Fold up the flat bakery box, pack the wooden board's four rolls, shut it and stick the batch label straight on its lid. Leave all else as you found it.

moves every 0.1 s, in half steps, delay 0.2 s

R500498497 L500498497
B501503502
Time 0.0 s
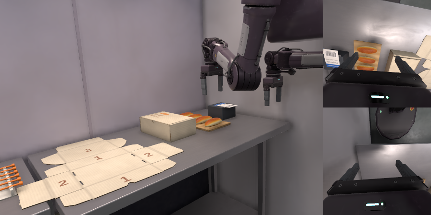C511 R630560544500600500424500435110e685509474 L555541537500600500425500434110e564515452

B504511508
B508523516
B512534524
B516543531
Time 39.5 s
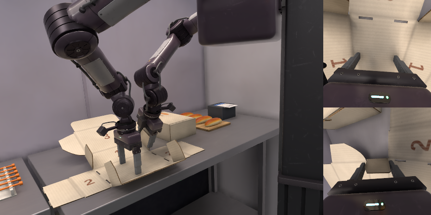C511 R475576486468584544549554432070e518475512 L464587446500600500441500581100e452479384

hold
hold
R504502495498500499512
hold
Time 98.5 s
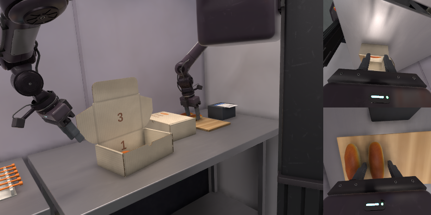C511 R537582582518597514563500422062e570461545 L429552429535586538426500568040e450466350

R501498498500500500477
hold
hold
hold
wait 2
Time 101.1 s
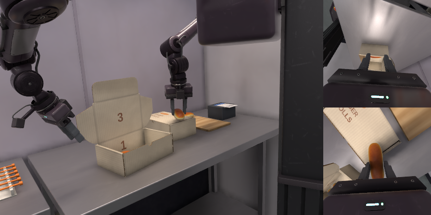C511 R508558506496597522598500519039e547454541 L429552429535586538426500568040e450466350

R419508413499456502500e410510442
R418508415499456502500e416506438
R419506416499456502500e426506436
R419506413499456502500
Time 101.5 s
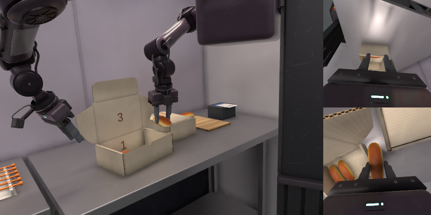C511 R489560487489598519586500551039e526457529 L429552429535586538426500568040e450466350

R437504435499466502500
R472502471500484500500
hold
hold
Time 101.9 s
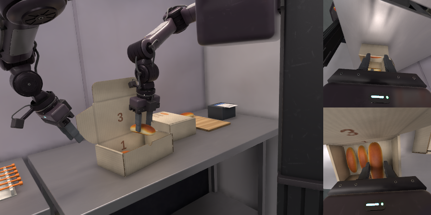C511 R473561472484598515568500573039e516458518 L428552429535586538426500567040e450466350

R506498502500500503500
hold
hold
R501534498
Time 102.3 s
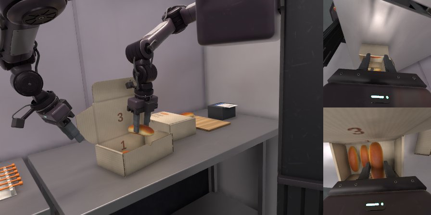C511 R474561472483597515568500574039e516458518 L429552429535586538426500568040e450466350

R503568500
R504578501
R502572501
R503562500
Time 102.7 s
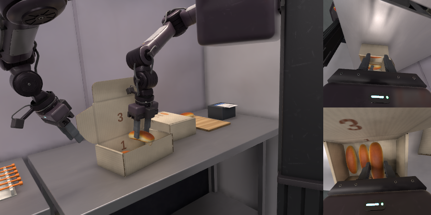C511 R473573471484597516568500573039e516465515 L429552429535586538426500567040e450466350

R503546497
R498524493
R491508486
hold
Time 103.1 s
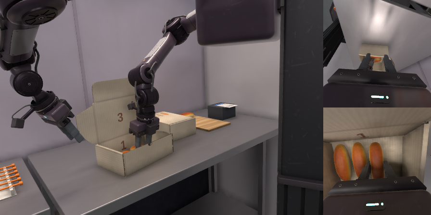C511 R473584471484597516568500573039e516471512 L429552429535586538426500568040e450466350

R500498497
hold
hold
hold
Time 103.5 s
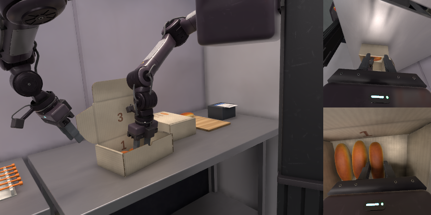C511 R472584469483597515568500573039e515472511 L429552429535586538426500568040e450466350

hold
R503498503
hold
R503500503
hold
hold
hold
R504498501500500500510
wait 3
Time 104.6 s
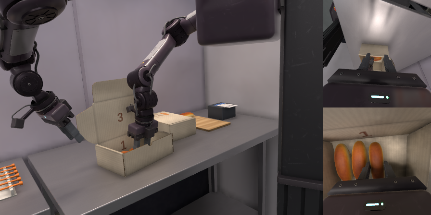C511 R472584470484597515568500573039e515472511 L429552429535586538426500568040e450466350

hold
hold
R502490501
R502472501
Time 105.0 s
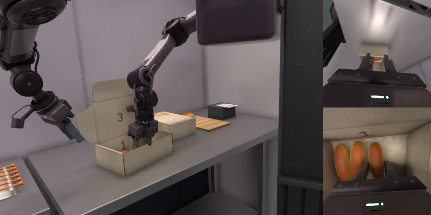C511 R472584470484597515568500573049e515472511 L429552429535586538426500568040e450466350

R502446501e494466510
R504418501
R516410512500506500500
R535426533500516500500
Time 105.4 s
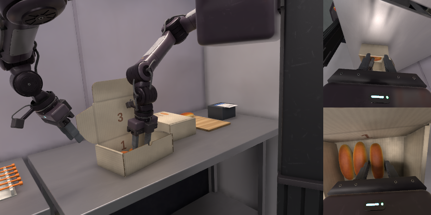C511 R472573470483597515568500573049e515465514 L428552429535586538426500568040e450466350

R556454557500528500500
R576480577498536499500
R587494586498542499500e567492561
R588496587501544498500e569488558
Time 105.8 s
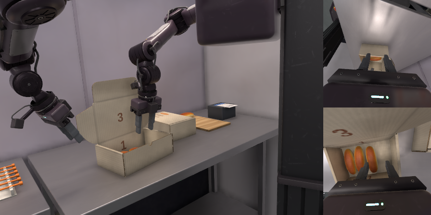C511 R481562479486597517578500562049e524459526 L429552429535586538426500568040e450466350

R587496586501542498500e577488554
R587498583500542500500e589490551
R584498586500544500500e595488546
R580498591500544500500e601484540
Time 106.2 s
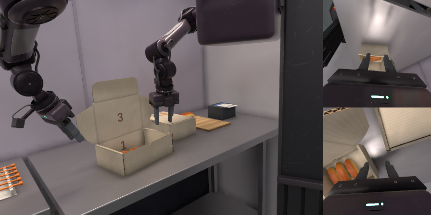C511 R499561498492597521594500534049e542456539 L429552429535586538426500568040e450466350

R566498597500544500500
R550498607501544498500
R533498614501544498500
R521500613500542500500
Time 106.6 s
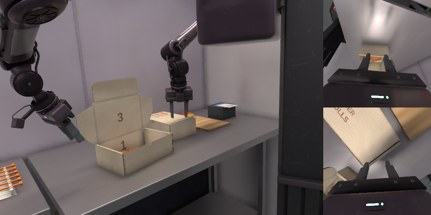C511 R516561521501597522600500496049e564453546 L429552429535586538426500568040e450466350

R515500614500542500500
R514500615500542500500e517488502
R516500615501542498500
R514498615503542500500
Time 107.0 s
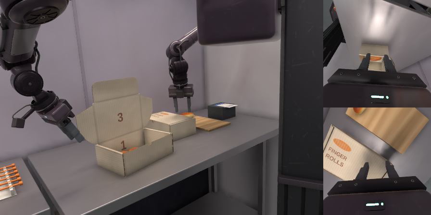C511 R520561547508598520593500464049e574451546 L429552429535586538426500568040e450466350

R513498612502542501500
R513498612500544500500
R516500612500544500500
R513500612502542501500
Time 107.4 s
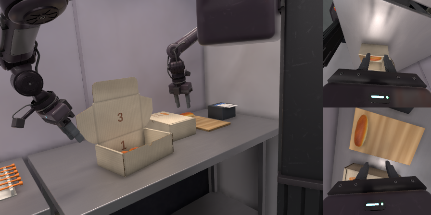C511 R524561573515598516576499436049e573451546 L429552430535586538426500568040e450466350

R512516598503536500500
R509548574501528498500
R506552545501518498500e420548473
R503526518e456522483
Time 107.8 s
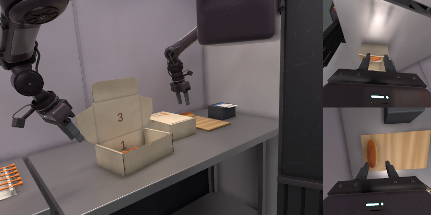C511 R526565593519598512558499418049e560458544 L429552430535586538426500568040e450466350

Re485506493
R504496495502500501500
hold
hold
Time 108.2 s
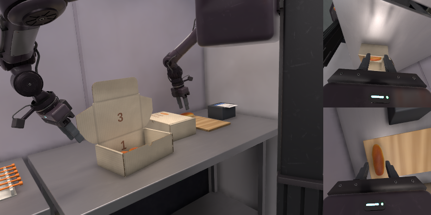C511 R526570597519597512553500415049e556461543 L429552429535586538426500568040e450466349

hold
hold
R501498493
hold
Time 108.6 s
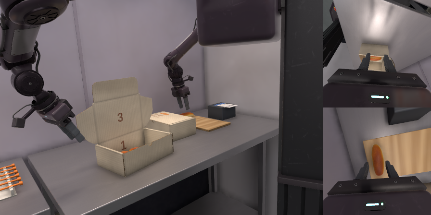C511 R526570597519597512553500415049e556461543 L429552430535586538426500568040e450466349

hold
R503496497
hold
R501502496500498500513
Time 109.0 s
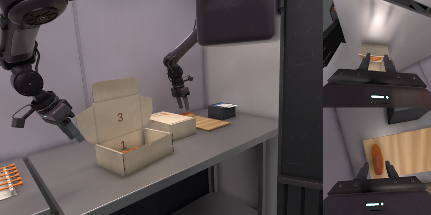C511 R526570597519597512553500415049e556461543 L429552429535586538426500568040e450466349

R502526494500494500500
R504548493500490500500
R502550494500492500500
R503540497502496501500
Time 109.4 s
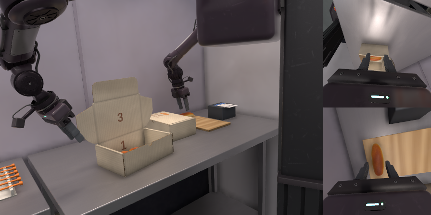C511 R526575596519597512556499417059e554465541 L429552430535586538426500568040e450466349

R503522497
hold
hold
hold
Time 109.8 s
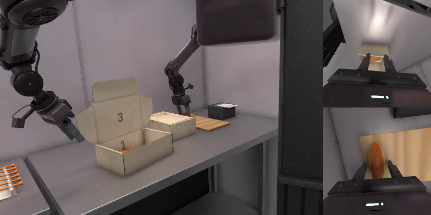C511 R526582596518597513558500419062e551469539 L429552430535586538426500568040e450466349

hold
hold
R503496497
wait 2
R504496495500500500477
hold
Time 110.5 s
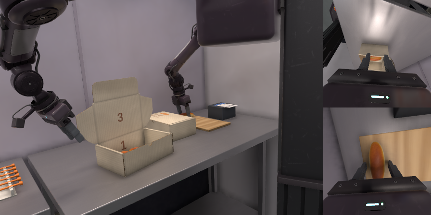C511 R526582596518597513558500419062e551469539 L429552430535586538426500568040e450466349

hold
hold
hold
hold
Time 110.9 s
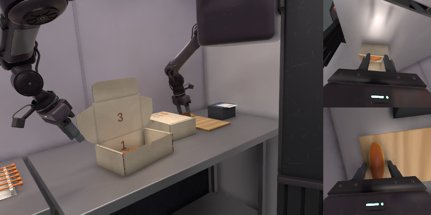C511 R527582596518597513558500419041e552469539 L429552430535586538426500568040e450466349

R503498497500500500497
hold
R501490496
R501456496
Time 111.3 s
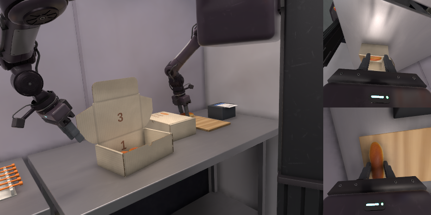C511 R527582596518597513558500419037e551469539 L429552429535586538426500568040e450466349

R503418497
R504400493500498500500
R501404480500494500503
R496428446500480500500e548448515
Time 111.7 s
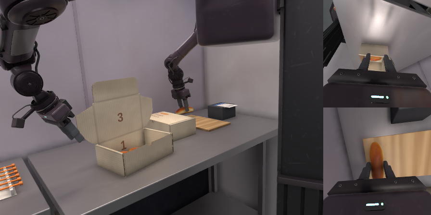C511 R526568596518597513559500419037e560458544 L429552430535586538426500568040e450466349

R492454411500466500500e552458511
R490476390500458500500
R488492383498456499497
R486498382498454499500
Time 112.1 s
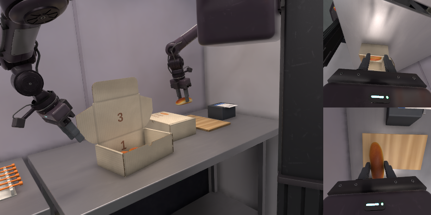C511 R525557579514597517575501434040e574448547 L429552430535586538426500568040e450466350

R486500382500454500508
R487500380500454500500
R487498380498454499500e485498502
R487498380498454499500e472500502
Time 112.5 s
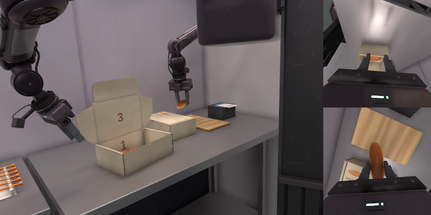C511 R521557554508597522593500464038e577448546 L429552430535586538426500568040e450466350

R487500380500454500500e457502500
R486502382500454500500
R481500385499454502500
R467502389497452500500
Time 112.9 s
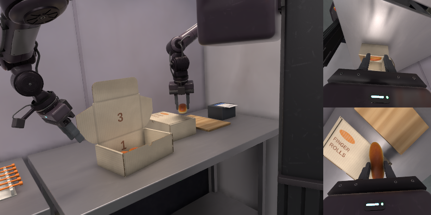C511 R518557528500597523600500499039e570449546 L429552429535586538426500568040e450466350

R450504393498452499500e396516479
R434506403500454500500e386512467
R423510409500454500500e389514457
R417510412500454500500e397514450
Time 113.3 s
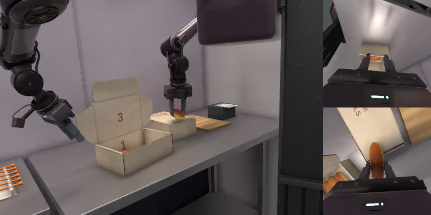C511 R507558505492597521594500535039e549452542 L429552429535586538426500568040e450466350

R418508415499454502500
R419508416499454502500
R425508422499458502500
R455504451500474500500
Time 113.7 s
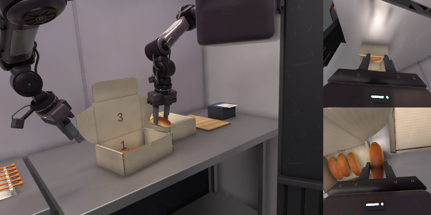C511 R488560486486597517576500565039e528455531 L429552429535586538426500568040e450466349

R488500484
R502500501499500502500
hold
hold
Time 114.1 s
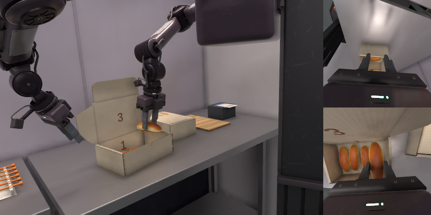C511 R481561479484597515568499574039e523456526 L428552429535586538426500568040e450466350

R503498500
hold
hold
R503500503
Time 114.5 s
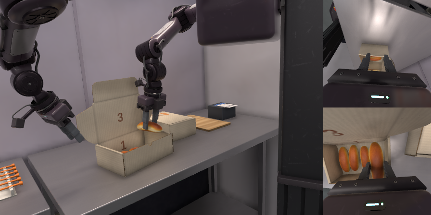C511 R481561480484597515568500574039e523456526 L429552429535586538426500568040e450466350

hold
hold
hold
hold
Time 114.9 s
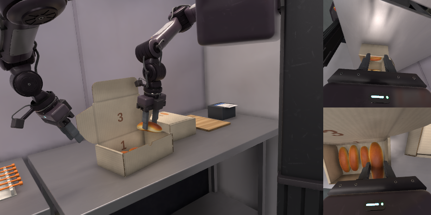C511 R481561480484597515568500574039e523456526 L429552429535586538426500568040e450466350

R503534500
R503570500e493536483
R504580501e493540481
R502572501e495538482
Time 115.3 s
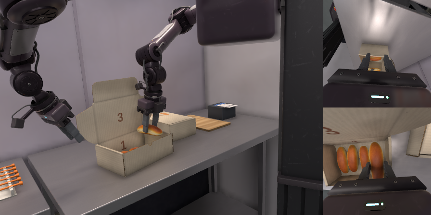C511 R481569480484598515568500573039e522461525 L429552429535586538426500567040e450466350

R504560501
R503546500
R503524500
hold
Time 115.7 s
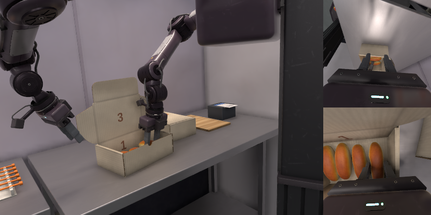C511 R481583480484598515568500574039e522468521 L429552429535586538426500568040e450466350

R503498500
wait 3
R503500503
hold
R504498501
hold
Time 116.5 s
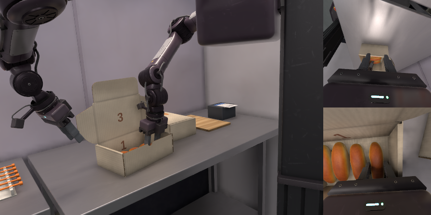C511 R481584480484597515568500573039e522469521 L429552429535586538426500568040e450466350

hold
hold
R502500501500500500510
hold
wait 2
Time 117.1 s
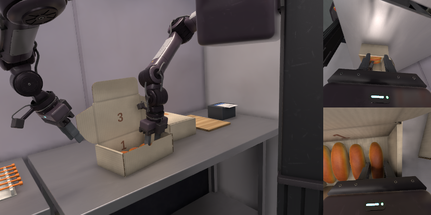C511 R481584480484598515568500573039e522469521 L429552429535586538426500568040e450466350

hold
R504498501
R504488501
R503472503
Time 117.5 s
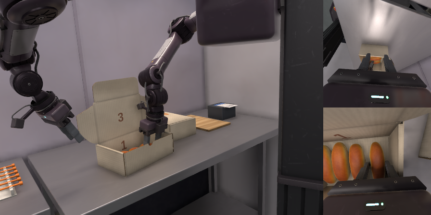C511 R482584480484598515568500574049e522469521 L429552429535586538426500568040e450466350

R503448503
R503420500
R504408501497506500500
R509416505492518501500e518454529
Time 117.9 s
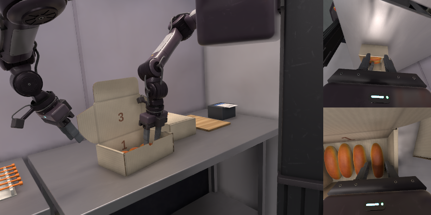C511 R482573480484597515568500574049e523463524 L429552429535586538426500568040e450466350

R513442509483534498500
R518474513476550497500
R522496514473558498500
R522500514470560498500
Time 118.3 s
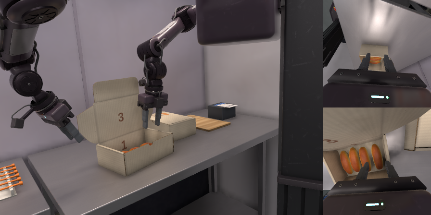C511 R484560482487599507584507554049e530457532 L429552429535586538426500568040e450466350

R519500514470560498500
R519500514472560499500
R519500514472560499500e566506528
R519498514469560499500
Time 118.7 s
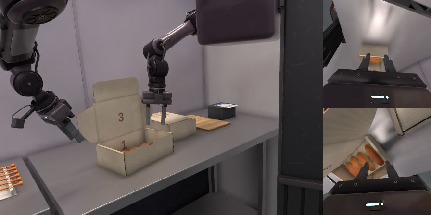C511 R488560485487599491599513509049e544460539 L429552429535586538426500568040e450466350

R518498513469560499500
R517498514472560499500
R517498514472560499500
R517498514470560498500
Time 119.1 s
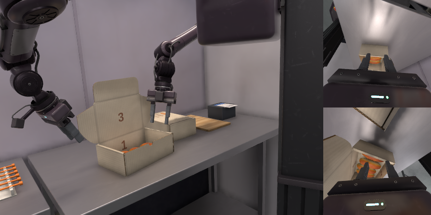C511 R492560488479594475589508455049e561462544 L429552429535586538426500568040e450466350

R512498513477546499500
R506500505489522501500
hold
hold
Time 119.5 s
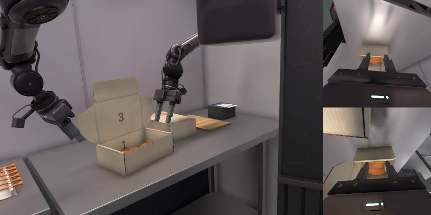C511 R494560491471591469573500432049e572462544 L429552429535586538426500568040e450466350

R501498498
R501498498
R500498500 L503498497500498500500 B499501498
R496498502500498500500 L501498496 B498503495
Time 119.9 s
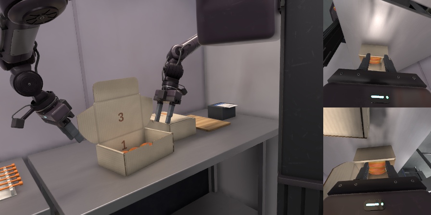C511 R493560490471590469573500432049e572462545 L429552429535586538426500567040e450466350

R492498501500496500500 L501498493502496501500 B497504492
R487498499500494500500 L498498490502496501500 B496505489
R486498501500494500500 L496500489500494500500 B495507487
R485500502500494500500 L496498489500494500500 B494508485
